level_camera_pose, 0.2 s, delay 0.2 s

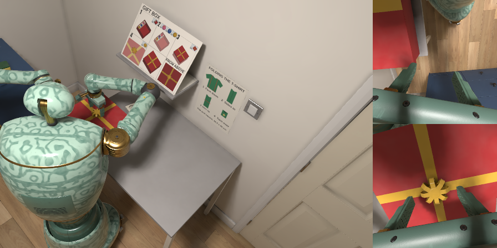R -303 1174 998, -1 100 0, -75 0 66, 83. L -520 1148 949, 0 100 0, -87 0 -49, 70. Base. Camera 2097, 13 77 63, 99 -16 0
R424793499499600500425500566083 L370787487500600500413500451070 B500500500

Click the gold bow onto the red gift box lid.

R424784497500600500425500566083
